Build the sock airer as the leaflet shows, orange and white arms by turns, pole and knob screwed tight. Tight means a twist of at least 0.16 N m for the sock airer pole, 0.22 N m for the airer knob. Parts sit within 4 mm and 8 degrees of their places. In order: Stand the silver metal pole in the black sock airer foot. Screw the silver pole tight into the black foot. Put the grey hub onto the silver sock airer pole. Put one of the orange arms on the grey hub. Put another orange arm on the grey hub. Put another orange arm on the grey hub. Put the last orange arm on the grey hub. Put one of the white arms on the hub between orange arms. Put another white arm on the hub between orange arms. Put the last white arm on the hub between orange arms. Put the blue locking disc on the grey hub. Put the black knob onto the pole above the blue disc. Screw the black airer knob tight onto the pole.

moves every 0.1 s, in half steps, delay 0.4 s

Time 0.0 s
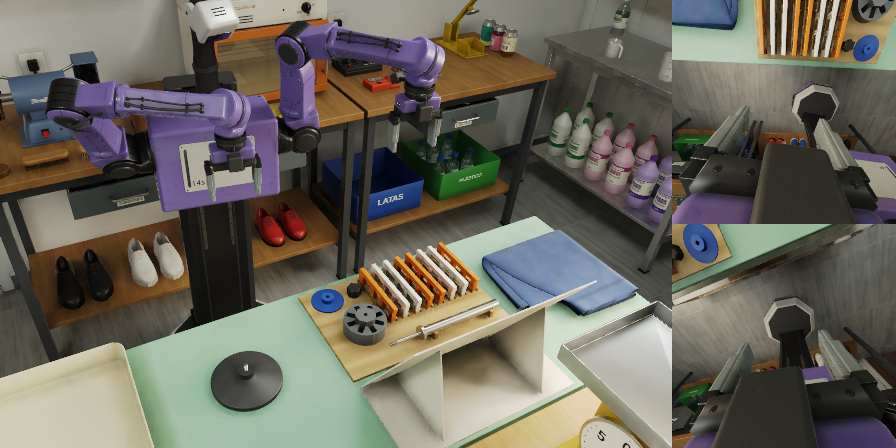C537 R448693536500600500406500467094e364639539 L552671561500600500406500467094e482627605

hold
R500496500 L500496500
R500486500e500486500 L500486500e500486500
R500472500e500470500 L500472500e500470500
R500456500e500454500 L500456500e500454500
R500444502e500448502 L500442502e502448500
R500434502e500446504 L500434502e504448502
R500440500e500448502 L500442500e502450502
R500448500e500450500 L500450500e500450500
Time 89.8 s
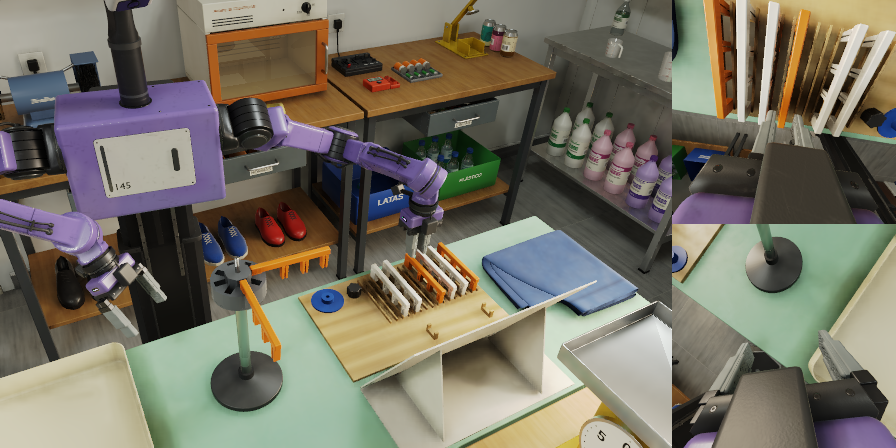C537 R412721462553583483468501405094e310634461 L559731534500600500411500454024e510693599

L500512500500500498476
hold
hold
hold
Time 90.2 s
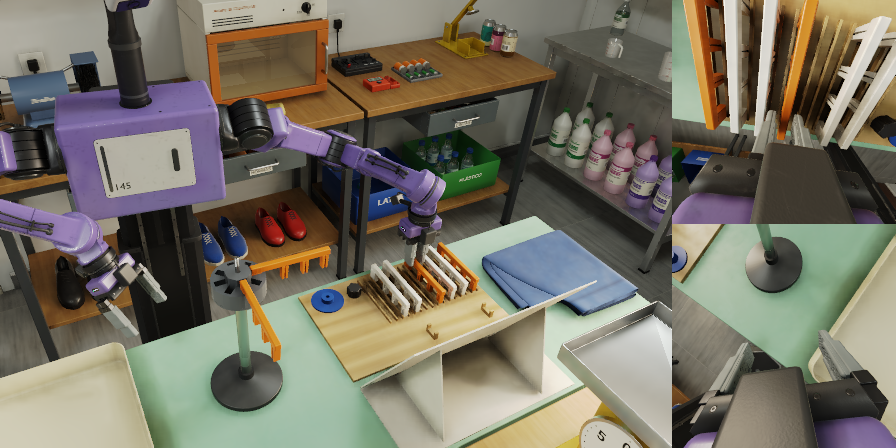C537 R412721462553583483468501405094e310634461 L559740534500600501411500454024e508696599

L498492500
L496454496
L495410487e524458501
L493370473e541432492
L487354458500502502500e548420481
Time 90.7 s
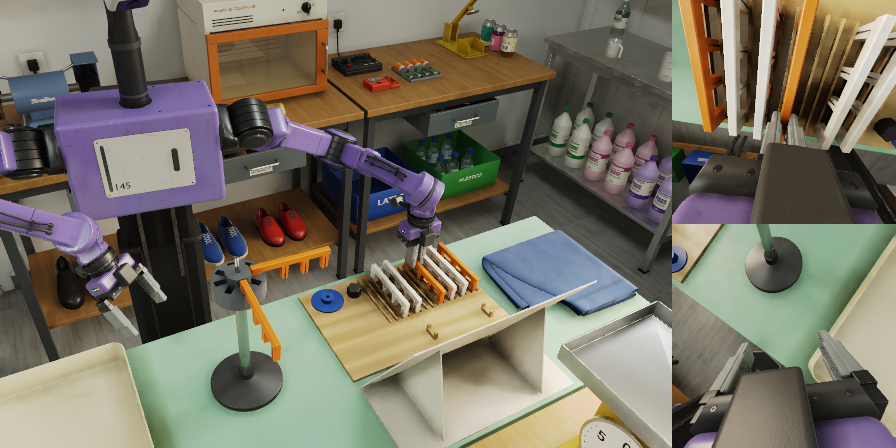C537 R412721462553583483468501405094e310634461 L559740534501600501411501454011e508696600

L482350442500512502500
L478354429500524502500
L475362417500536502500
L472366408500544500500
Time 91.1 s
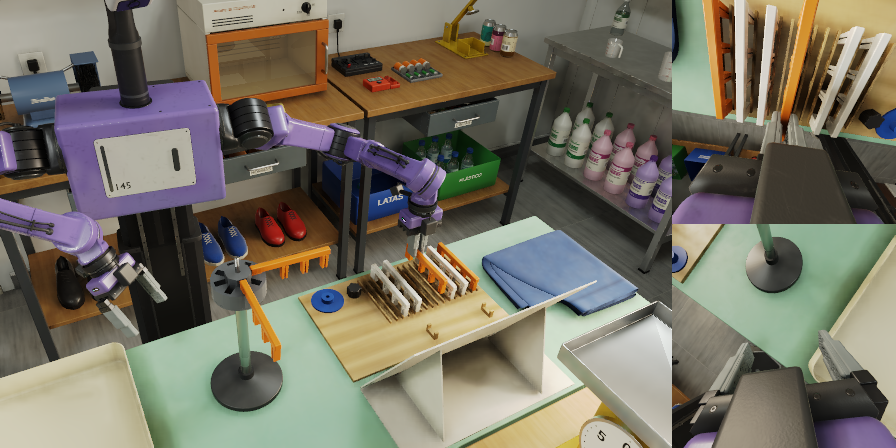C537 R412721462553583483468501405094e310634461 L558728532501600500411501454011e511690600

L469372402500548500500
L463378397500548500500
L455384396500548500500
L445392395498548500500
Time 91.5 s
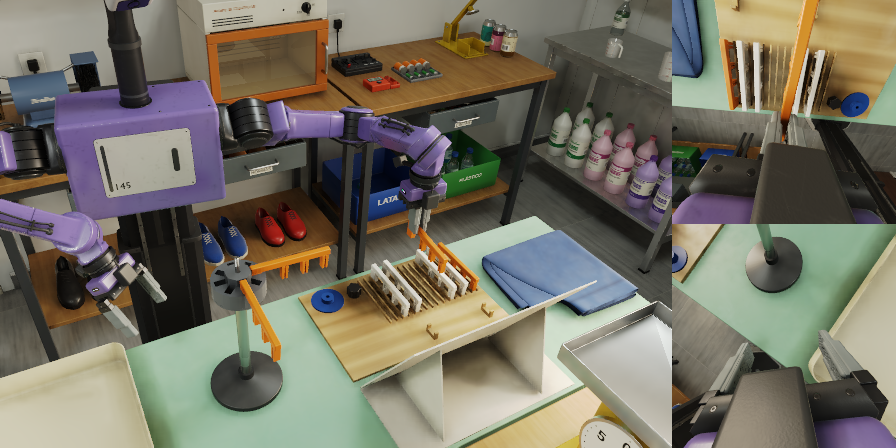C537 R412721462553583483468501405094e310634461 L555702521500600500407500464011e521673593

L429400396498548500500
L417408396498548500500
L403420399498548500500
L392430403498548500500
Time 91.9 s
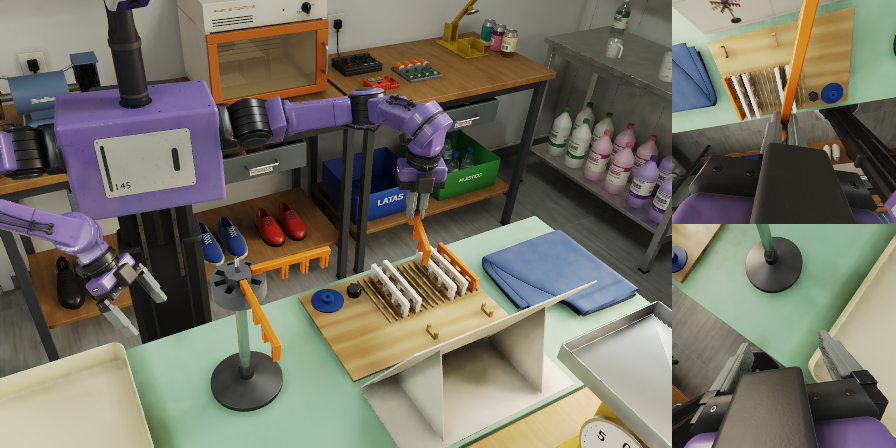C537 R412721462553583483468500405094e310634461 L549680503500600501400500493011e526653578

L381442408498548502500e469442418
L373450413500548502500e465452418
L366462419500548502500e463460419
L362470424498548500500e458464421
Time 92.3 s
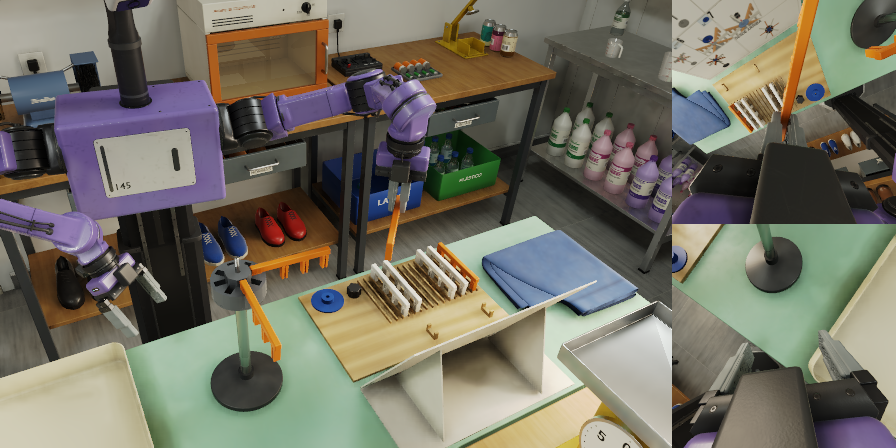C537 R412721462553583483468500405094e310634461 L535663485501600501403500523011e524637563

L357478428498548500500e454470422
L355484432498548500500e451476420
L355490432500548502500e445482415
L355498432500546502500e439488415
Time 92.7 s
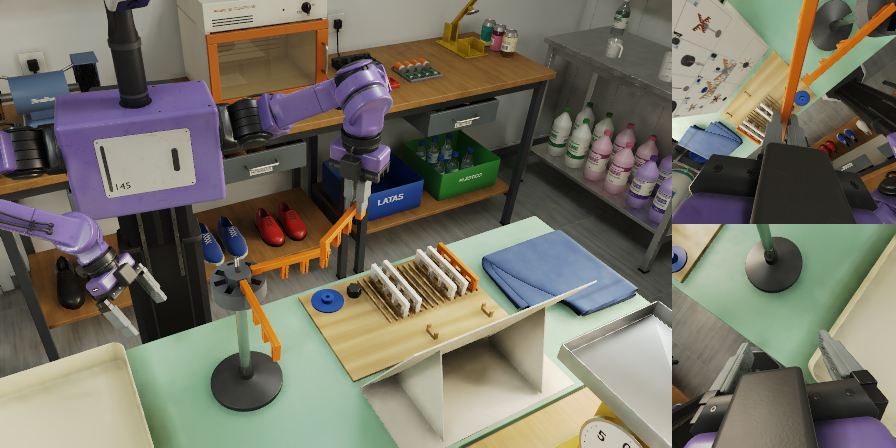C537 R412721462553583483468500405094e310634461 L513654469500600501414500551011e517627548

L357508432498544502500e435496414
L360518434498540502500e433504418
L378530442498526502500e438510427
L401540451e448516440
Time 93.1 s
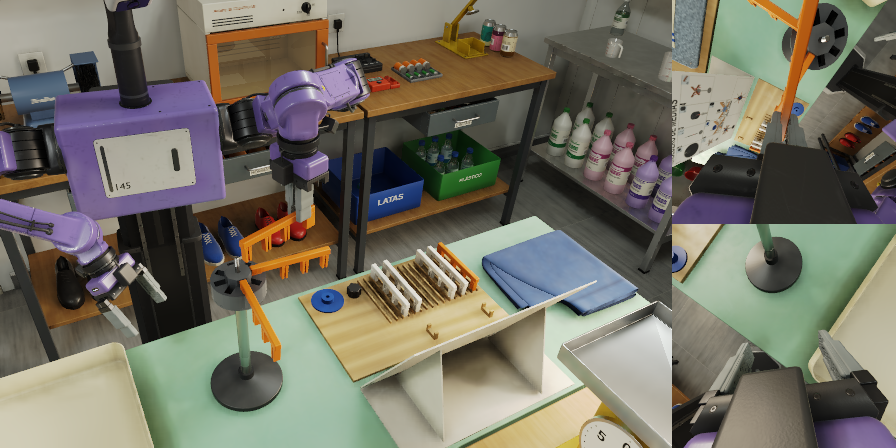C537 R412721462553583483468500405094e310634461 L487650457501600501433500574011e508621533

L432546464498502500500
L456546475
L477542485
L489536493
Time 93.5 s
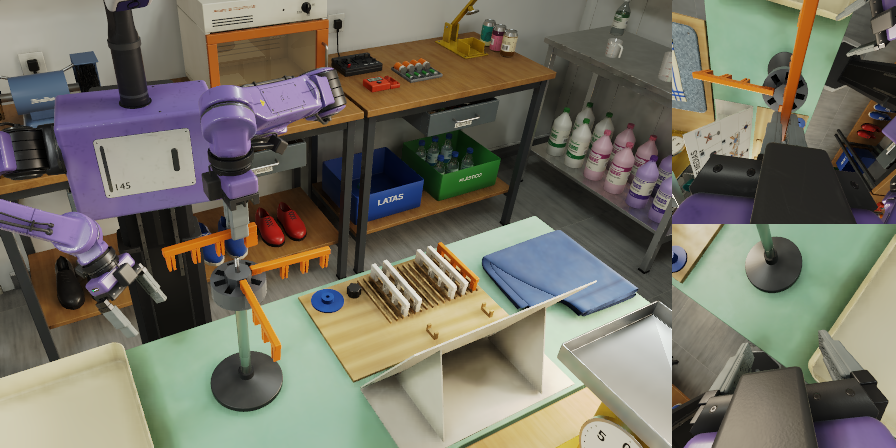C537 R412721462553583483468501405094e310634461 L462653446500600501453499588011e495621518

L496522498
L498510500
hold
L500500500
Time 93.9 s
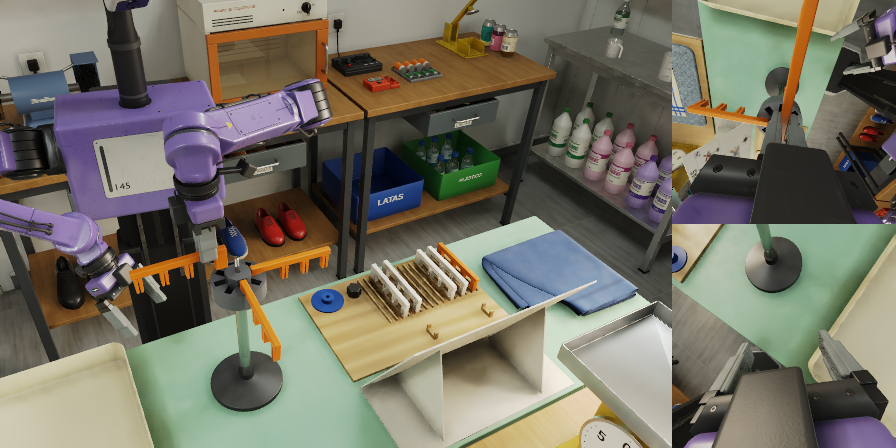C537 R412721462553583483468501405094e310634461 L451661440500600501454500589011e490624512

hold
hold
hold
L500506500
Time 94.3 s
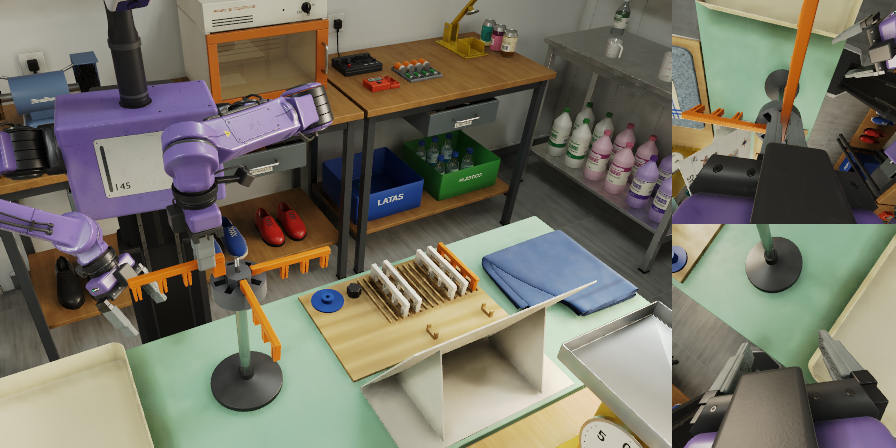C537 R412721462553583483468501405094e310634461 L451664440500600500453500588011e491625512

L502512500
L502520500
L502524500
L500522500
L500516500
L500512500
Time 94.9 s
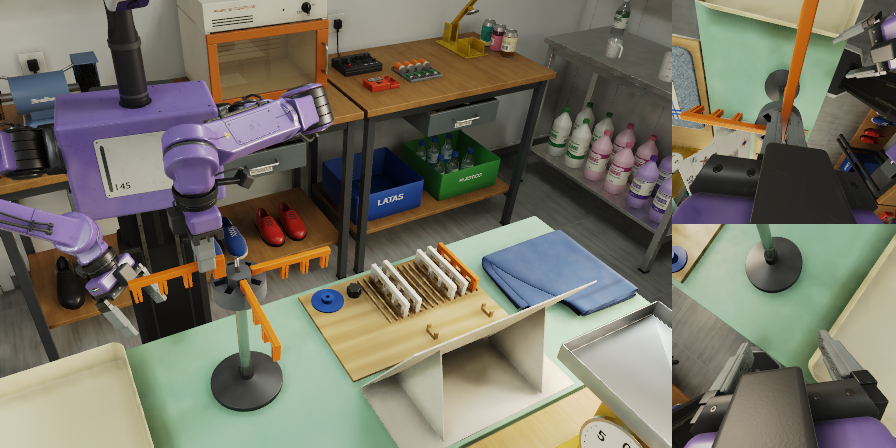C537 R412721462553583483468501405094e310634461 L451665440500600500453500588011e491625512

L500510500
L500508500
hold
hold
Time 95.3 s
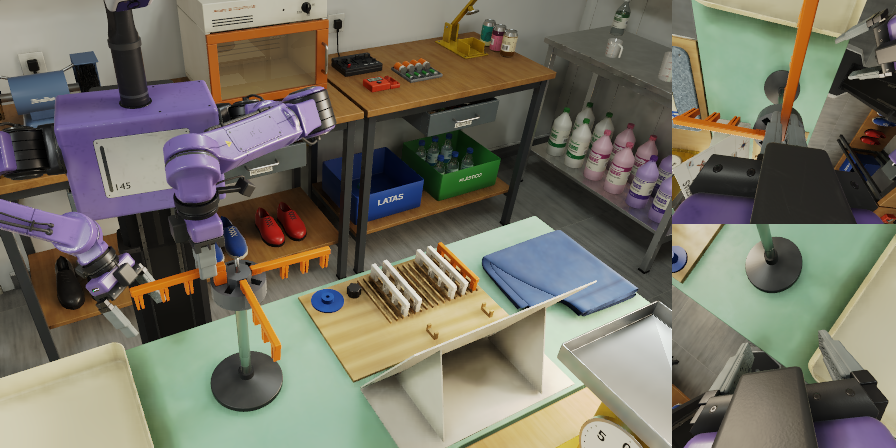C537 R412721462553583483468501405094e310634461 L451669440500600500453500588011e492627512

hold
L500514502e508514497
L500530502
L500538500
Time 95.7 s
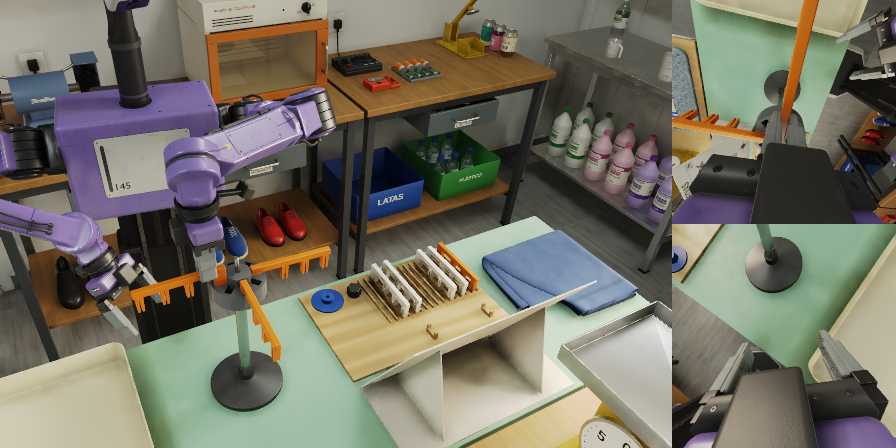C537 R412721462553583483468501405094e310634461 L451670440500600500453500589011e492628511

L500530500
L500518500
L500508502500500500515
L500502502500500500513
hold
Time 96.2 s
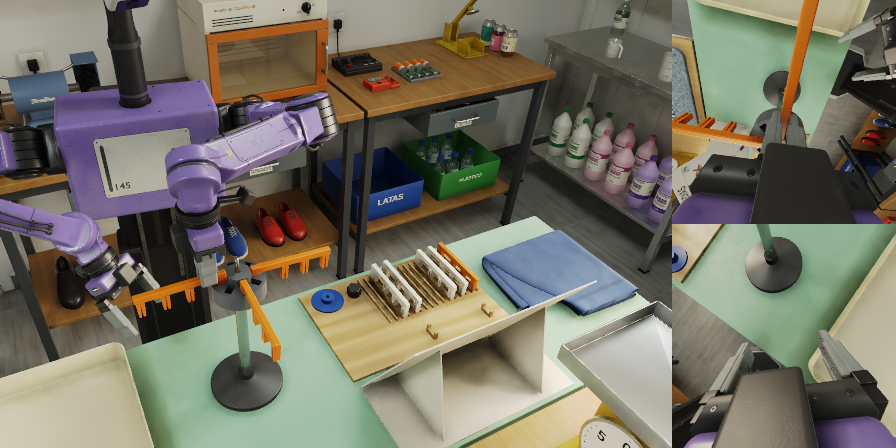C537 R412721462553583483468501405094e310634461 L451674440500600500453500588011e494630511

hold
L502492500
L511458505
L525418513
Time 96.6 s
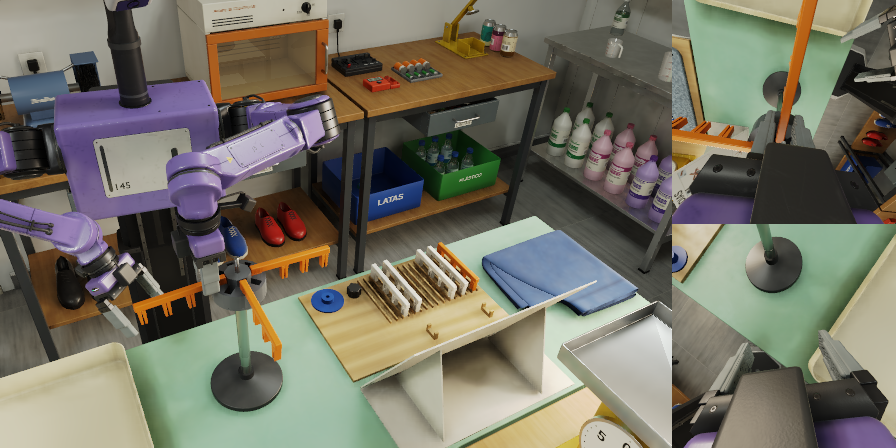C537 R412721462553583483468501405094e310634461 L451677440500600500453500588024e494631511

L553392528e512458538
L582394541e528464551
L611420553500492500500e549476566
L630448559500482500500e560486577
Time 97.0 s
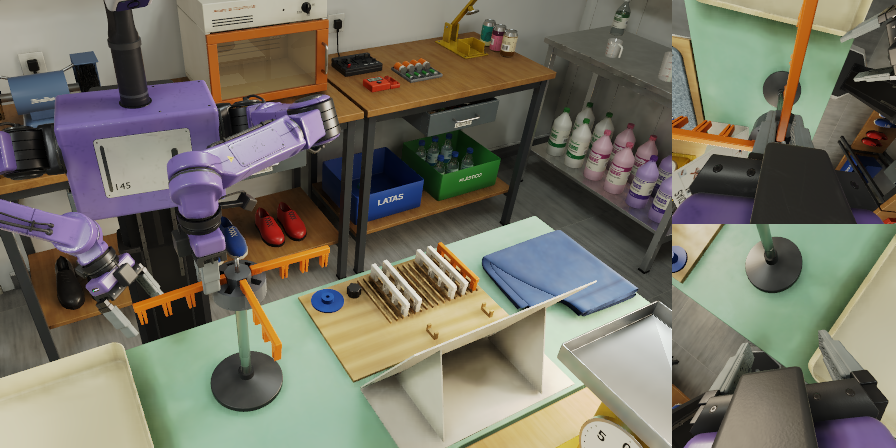C537 R412721462553583483468501405094e310634461 L451675440500600501453500588024e494630511

L642480564502470500500e567502582
L644500564502460500500e567514586
L641518568502456500500e563522585
L637528572502454498500e559528589
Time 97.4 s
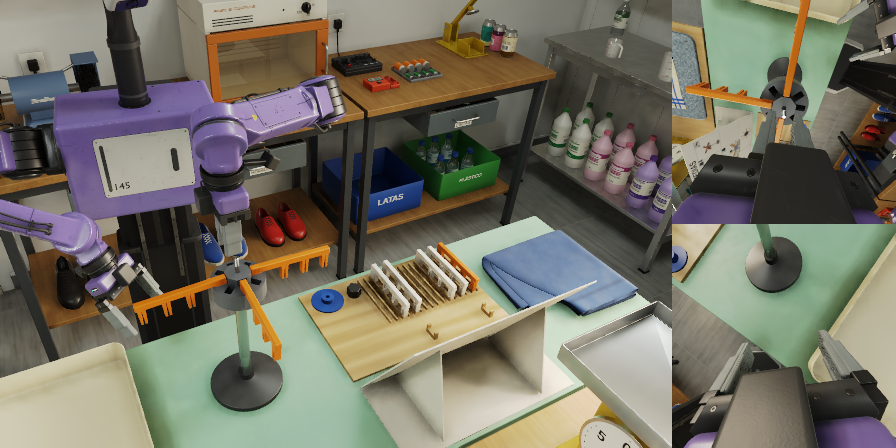C537 R412721462553583483468501405094e310634461 L464657446500600500453500588024e499623520

L632538579502454498500e556536591
L628544583502454498500
L623550588500454500500
L619556592502454500500
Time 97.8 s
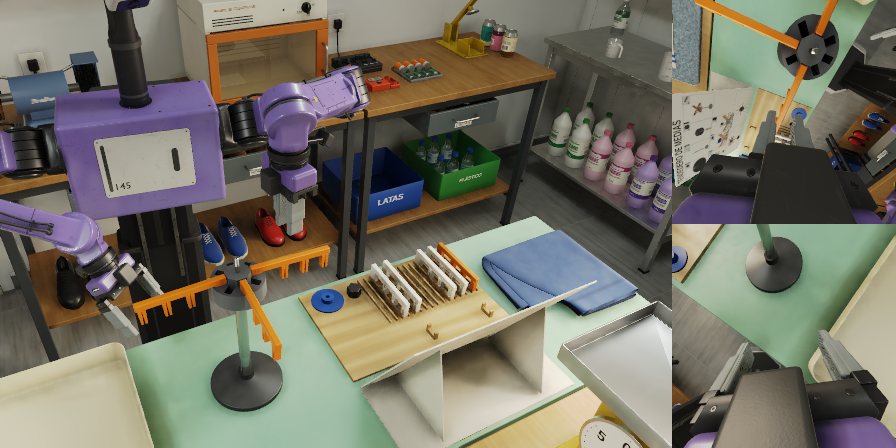C537 R412721462553583483468501405094e310634461 L489655457500600499435500576024e511625534

L612560595502454500500
L608564599502454498500
L604568600502454498500
L599570604502454498500
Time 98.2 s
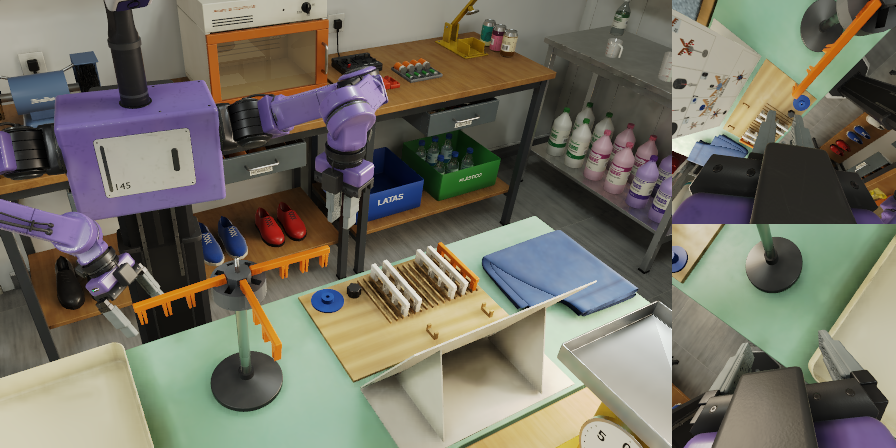C537 R412721462553583483468501405094e310634461 L512662471500600499417500555024e520632551

L595572605502454500500
L593574605502454500500
L591576607502454500500
L589578606502454498500
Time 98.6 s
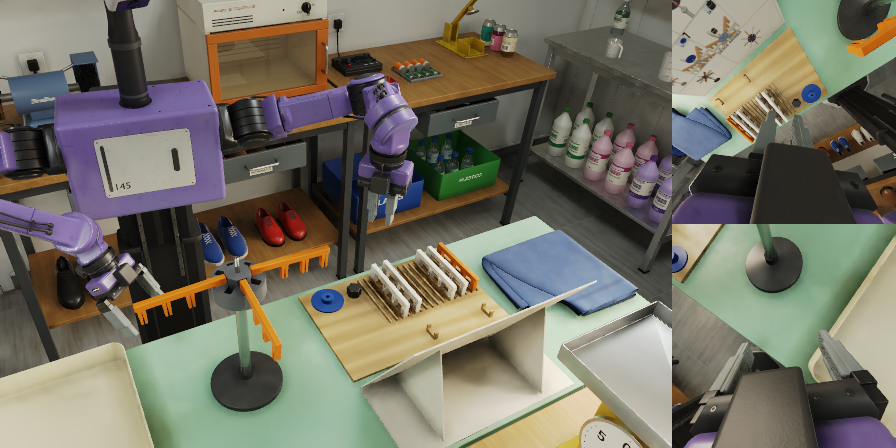C537 R412721462553583483468501405094e310634461 L531673487500600499405500530024e525643568

L587580606502454498500e479574562
L585584606502454498500e473564559
L583588606502454498500e472554553
L581590604502454498500e473554541
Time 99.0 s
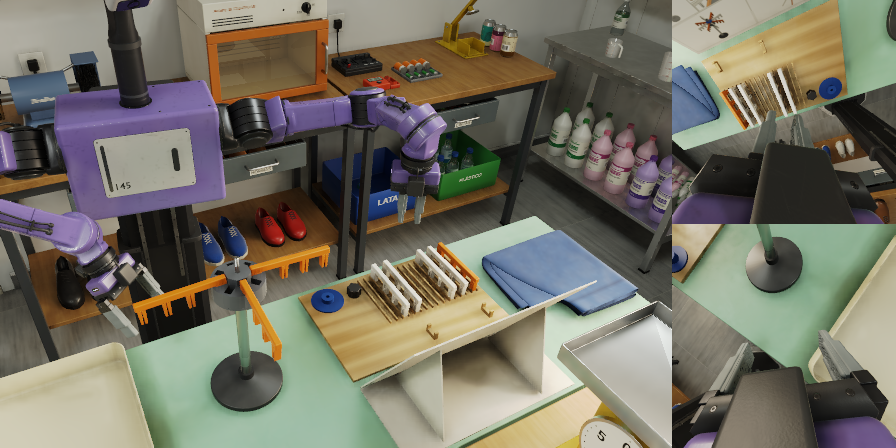C537 R412721462553583483468501405094e310634461 L548685506499600499400499503024e525658582

L578596597502458498500
L572598591500466498500
L562596575500478498500
L548588560
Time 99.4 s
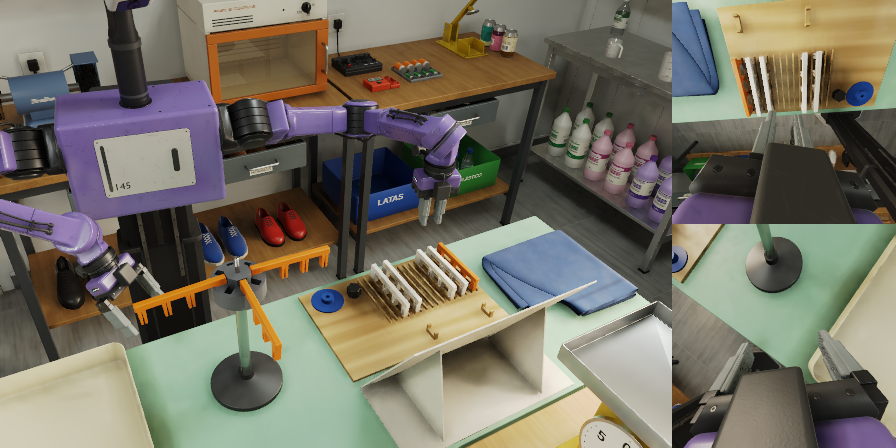C537 R412721462553583483468501405094e310634461 L563700524500600499403499475024e521670592

L532574540
L519562526e492524501
L511548513e494520499
L505536507e496516498
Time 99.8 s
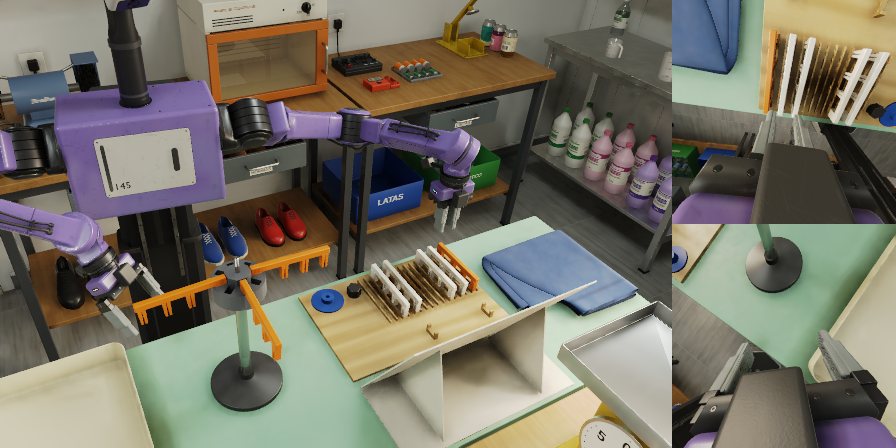C537 R412721462553583483468501405094e310634461 L577717540499600500411499455024e517678597

L504522502
L502510502
hold
hold
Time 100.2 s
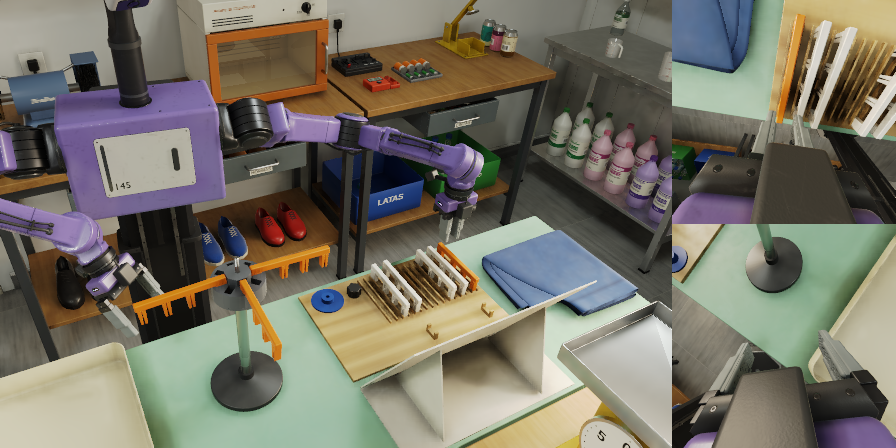C537 R412721462553583483468501405094e310634461 L581728545500600500412499453024e516682597

hold
hold
hold
L498520498
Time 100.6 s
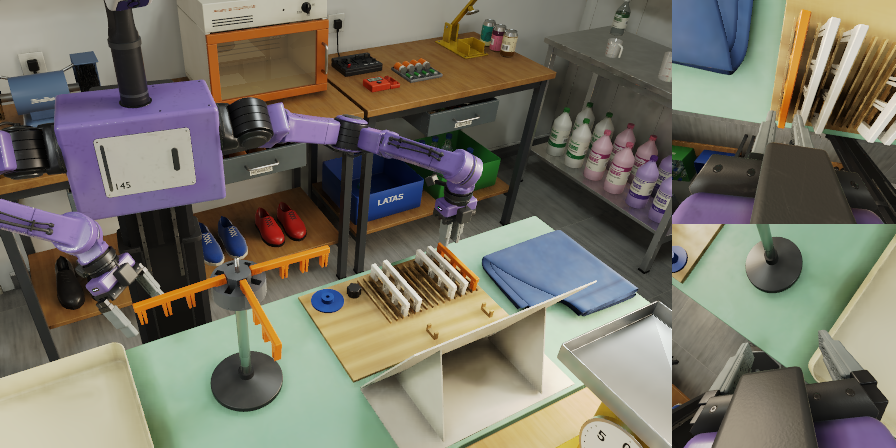C537 R412721462553583483468501405094e310634461 L582731546500600500411500453024e516683597

L496540498500502500500
L496552500
L498544500
L500528500
L500512500500500500476
hold
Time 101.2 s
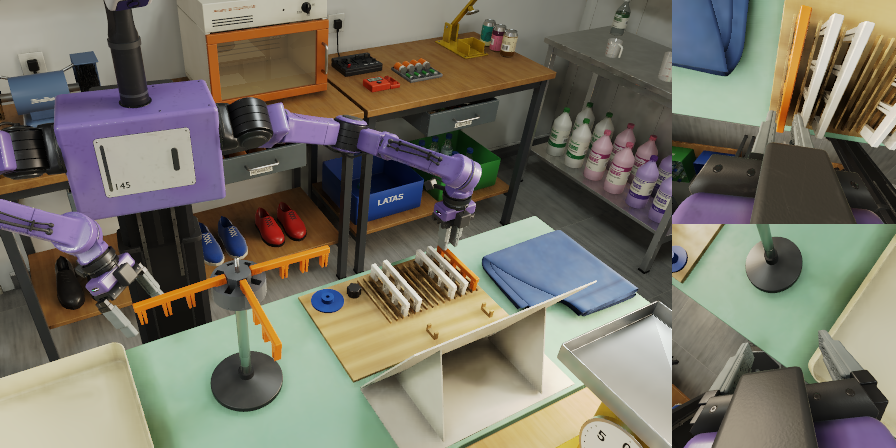C537 R412721462553583483468501405094e310634461 L581734545500600500411500454024e515684597

hold
hold
L498492498
L497454494e502494500
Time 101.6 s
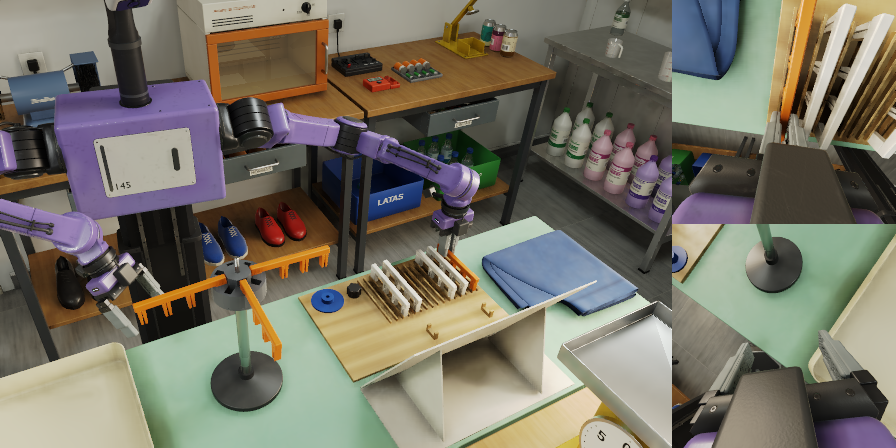C537 R412721462553583483468501405094e310634461 L581740545500600500411500454011e515685597

L492410485e508482499
L481372468e515466496
L469358452502504500500e523450489
L461356433502524500500e528440479
L454364422502548502500e530440469
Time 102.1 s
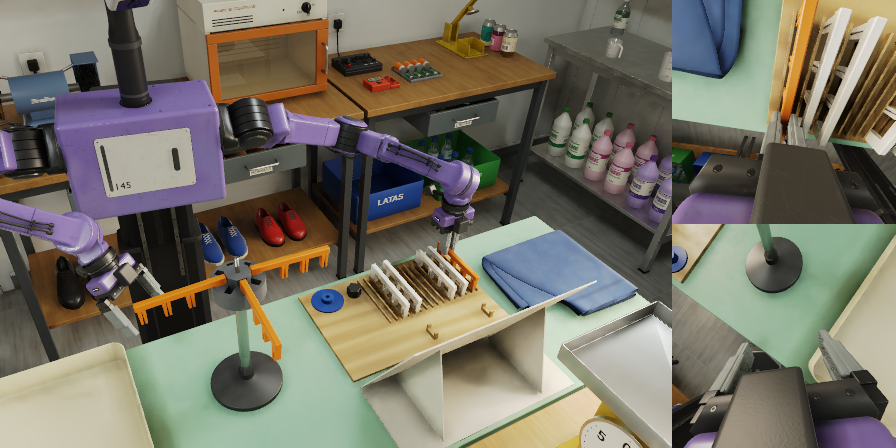C537 R412721462553583483468501405094e310634460 L581739545500600500411500454011e515684597

L447372412500572502500
L444378403500586502500
L439386397500594502500
L436390392500598502500
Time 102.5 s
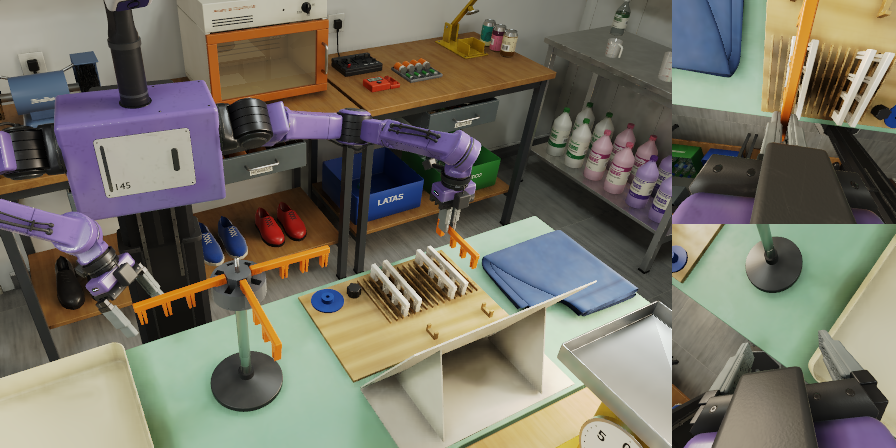C537 R412721462553583483468501405094e310634461 L576712536501600500408501461011e518677596

L432396392500598500500
L426400391500598500500
L419406394500596500500
L409410395498596502500
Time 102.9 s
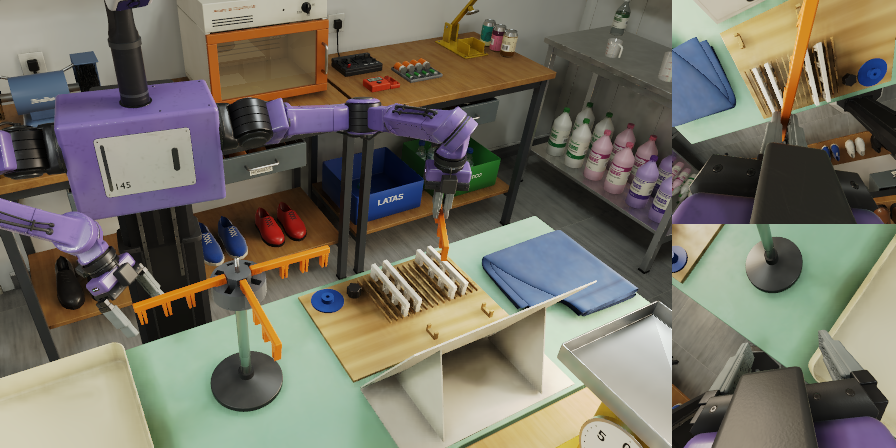C537 R412721462553583483468500405094e310634461 L566691520500600500401500512011e523666588

L400416400498596502500
L390424405498596502500
L379434412500596502500e486448428
L370442417500596502500
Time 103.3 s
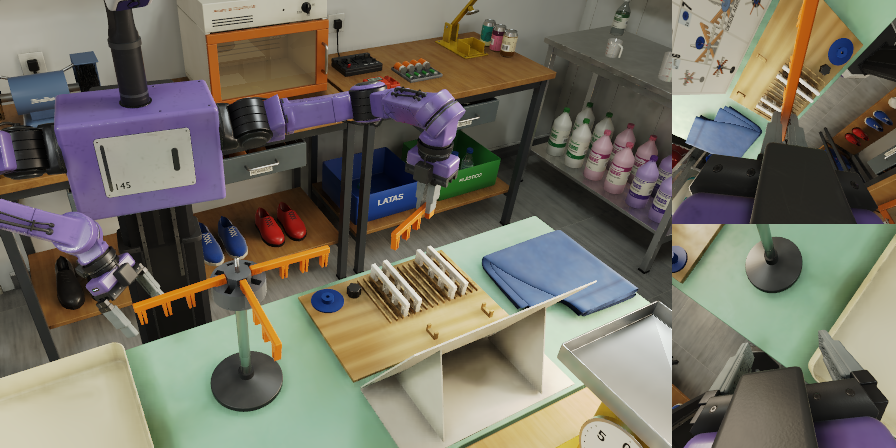C537 R412721462553583483468500405094e310634461 L552674501501600501425500566011e526650576

L364450424500598502500
L357460432498598502500
L350470441498598502500
L345478449498596502500e475480431
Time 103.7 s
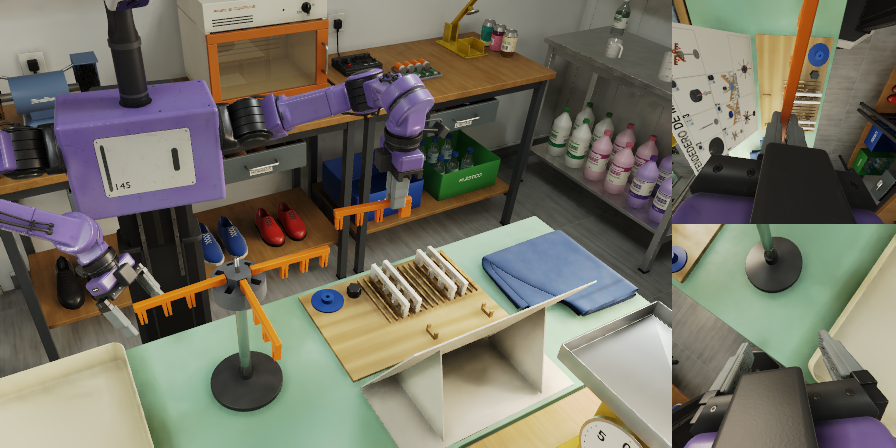C537 R412721462553583483468500405094e310634461 L536662486501600501467500594011e524638563

L344486452500596502500e474488425
L344494454500596502500e471492420
L344502456500592502500e465496416
L346510457500582502500e459502413
